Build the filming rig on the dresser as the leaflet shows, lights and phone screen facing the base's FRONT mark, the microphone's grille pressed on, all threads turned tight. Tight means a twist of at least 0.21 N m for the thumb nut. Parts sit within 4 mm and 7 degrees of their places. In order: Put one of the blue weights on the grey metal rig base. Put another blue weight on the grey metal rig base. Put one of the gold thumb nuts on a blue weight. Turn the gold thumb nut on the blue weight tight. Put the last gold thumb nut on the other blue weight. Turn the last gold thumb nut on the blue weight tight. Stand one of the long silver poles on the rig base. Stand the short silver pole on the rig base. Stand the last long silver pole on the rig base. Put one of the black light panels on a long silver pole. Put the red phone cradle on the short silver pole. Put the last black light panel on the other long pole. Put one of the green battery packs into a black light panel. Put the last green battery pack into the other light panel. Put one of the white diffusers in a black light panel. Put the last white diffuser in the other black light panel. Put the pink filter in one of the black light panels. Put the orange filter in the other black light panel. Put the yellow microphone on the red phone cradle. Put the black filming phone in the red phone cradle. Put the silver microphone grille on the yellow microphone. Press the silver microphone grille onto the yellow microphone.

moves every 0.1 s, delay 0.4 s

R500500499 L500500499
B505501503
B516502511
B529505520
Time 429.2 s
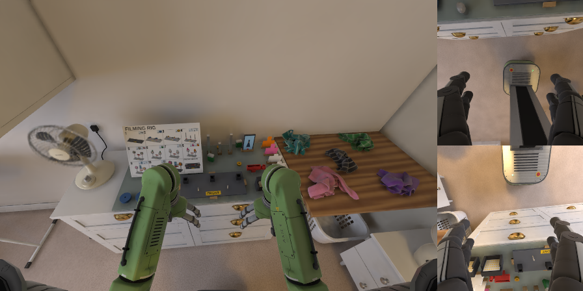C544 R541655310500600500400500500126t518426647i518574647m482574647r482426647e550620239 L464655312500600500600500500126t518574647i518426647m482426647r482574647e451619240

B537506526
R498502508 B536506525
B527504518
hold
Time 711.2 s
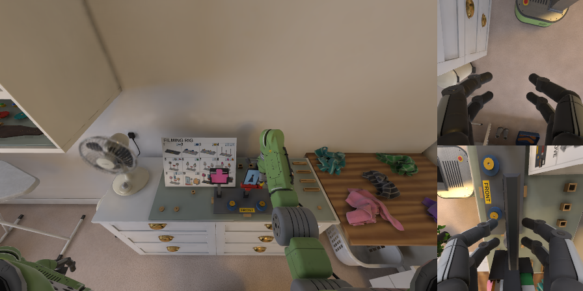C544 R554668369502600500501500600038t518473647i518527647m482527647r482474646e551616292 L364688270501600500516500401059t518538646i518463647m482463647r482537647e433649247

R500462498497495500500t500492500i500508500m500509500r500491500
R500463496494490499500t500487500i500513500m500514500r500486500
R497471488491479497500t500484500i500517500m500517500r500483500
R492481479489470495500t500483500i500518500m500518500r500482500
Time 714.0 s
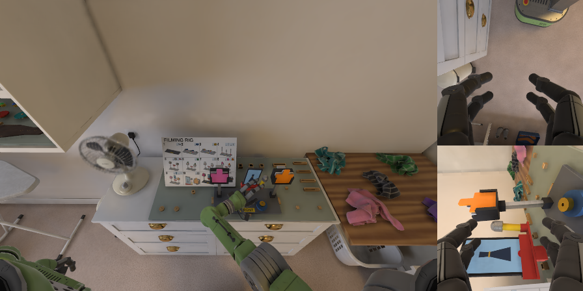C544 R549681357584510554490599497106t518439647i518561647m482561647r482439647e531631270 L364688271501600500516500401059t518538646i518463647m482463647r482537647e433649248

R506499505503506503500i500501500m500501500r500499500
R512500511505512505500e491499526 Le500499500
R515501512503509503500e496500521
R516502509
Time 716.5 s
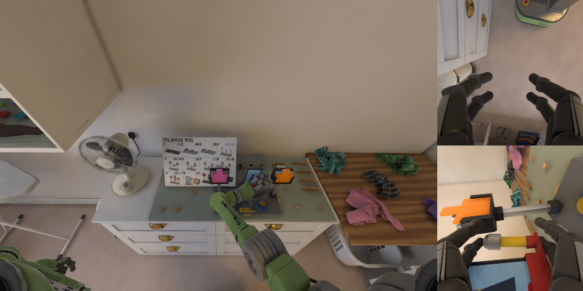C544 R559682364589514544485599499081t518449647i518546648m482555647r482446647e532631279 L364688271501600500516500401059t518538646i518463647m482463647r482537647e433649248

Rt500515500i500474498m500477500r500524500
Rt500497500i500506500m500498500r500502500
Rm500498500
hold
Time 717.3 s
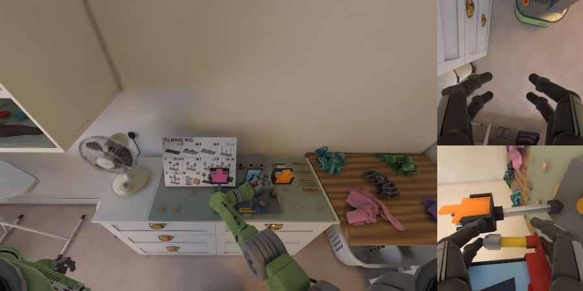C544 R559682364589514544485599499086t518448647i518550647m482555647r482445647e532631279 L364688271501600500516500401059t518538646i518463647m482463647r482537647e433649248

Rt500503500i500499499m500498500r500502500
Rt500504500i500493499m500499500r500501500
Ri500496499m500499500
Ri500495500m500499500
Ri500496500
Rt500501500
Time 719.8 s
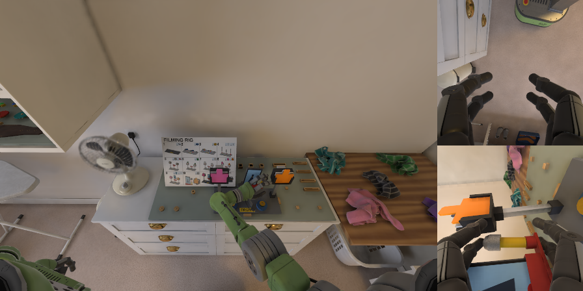C544 R559682364589514544485599499082t518451647i518549646m482553646r482447646e532631279 L364688271501600500516500401059t518538646i518463647m482463647r482537647e433649247

Rm500498501r500500501
Rm500499501r500498500
Rm500501500r500497500
Rm500502500r500495499
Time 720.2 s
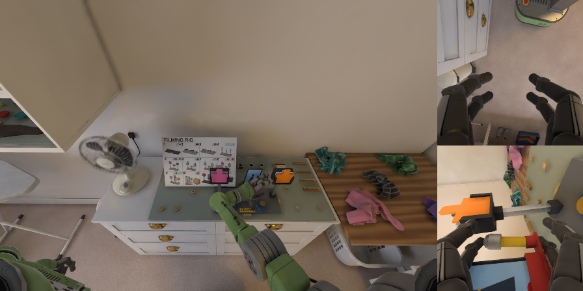C544 R559682364589514544485599499108t518438647i518562647m482555648r482446649e532631279 L364688271501600500516500401059t518538646i518463647m482463647r482537647e433649248

Rm500503499r500494498
Rm500505498r500495498
Rm500505498
Rm500504499
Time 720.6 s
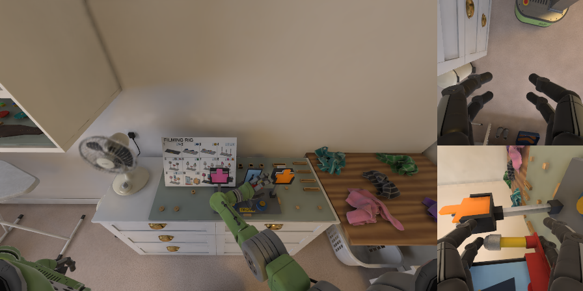C544 R559682364589514544485599499108t518438647i518562647m482556649r482442648e532631279 L364688271501600500516500401059t518538646i518463647m482463647r482537647e433649248

hold
hold
hold
R498500496
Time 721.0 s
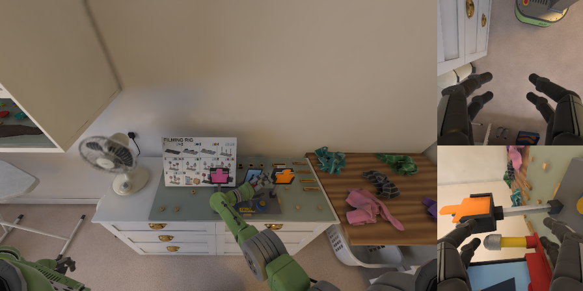C544 R559682364589514544485599499108t518438647i518562647m482562647r482438647e532631279 L364688271501600500516500401059t518538646i518463647m482463647r482537647e433649248

R495500494
R490498492
R486496491
R484496491
R483497490
R483497490
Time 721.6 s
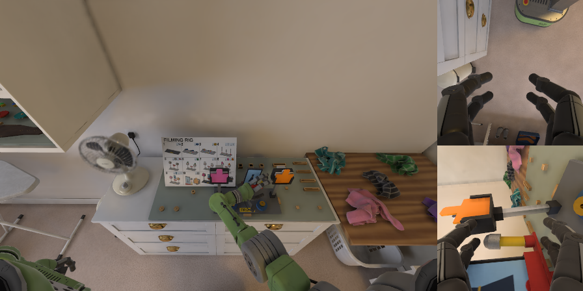C544 R557682363589514544485599499108t518438647i518562647m482562647r482438647e531631278 L364688271501600500516500401059t518538646i518463647m482463647r482537647e433649248

R483497489
R484497486
R486497480
R490497467
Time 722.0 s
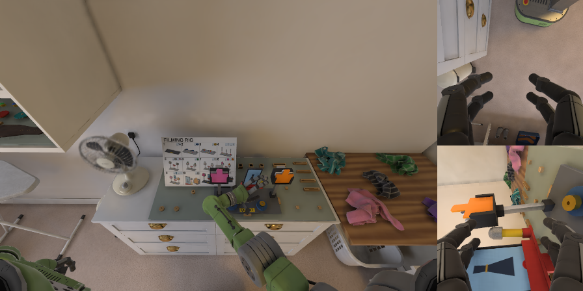C544 R548680359589514544485599499108t518438647i518562647m482562647r482438647e528630276 L364688271501600500516500401059t518538646i518463647m482463647r482537647e433649248

R495498455
R500499448e514501468
R502500449e514498471 Le501497500
R502500460
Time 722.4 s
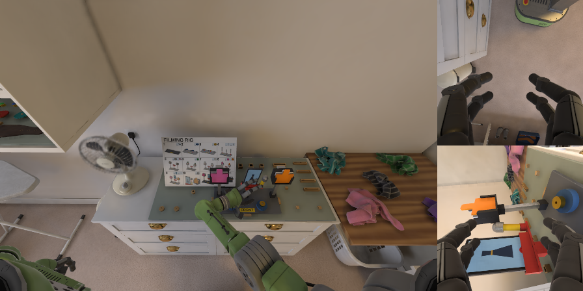C544 R542679352589514544484599499108t518438647i518562647m482562647r482438647e528631270 L364688271501600500516500401059t518538646i518463647m482463647r482537647e434649247

R502501472
R501500486
R501500496
hold
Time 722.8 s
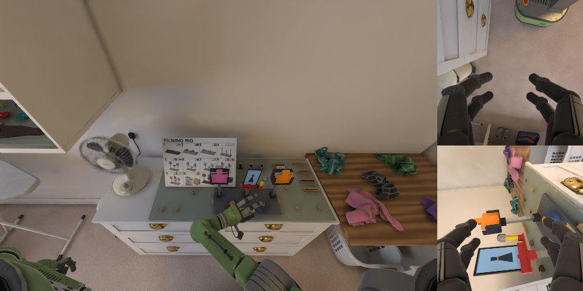C544 R541680331588515544484599499108t518438647i518562647m482562647r482438647e534632257 L364689271501600500516500401059t518538646i518463647m482463647r482537647e434649248

hold
hold
hold
hold
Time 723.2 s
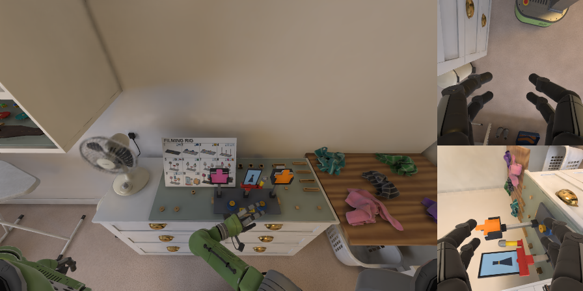C544 R541680326589514544485599499108t518438647i518562647m482562647r482438647e535631255 L364689271501600500516500401059t518538646i518463647m482463647r482537647e433649248

hold
hold
hold
hold
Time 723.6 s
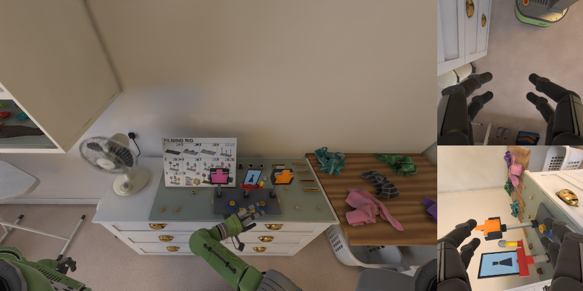C544 R541680326589514544485599499108t518438647i518562647m482562647r482438647e535631255 L364689271501600500516500401059t518538646i518463647m482463647r482537647e434649248

hold
hold
hold
hold
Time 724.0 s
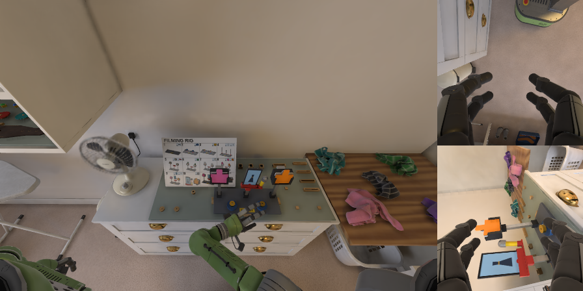C544 R541680326589514544485599499108t518438647i518562647m482562647r482438647e535631255 L364689271501600500516500401059t518538646i518463647m482463647r482537647e434649248

hold
hold
hold
hold
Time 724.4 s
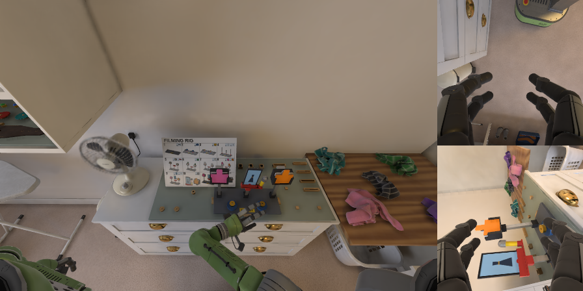C544 R541680326589514544485599499108t518438647i518562647m482562647r482438647e535631255 L364689271501600500516500401059t518538646i518463647m482463647r482537647e434649248

done
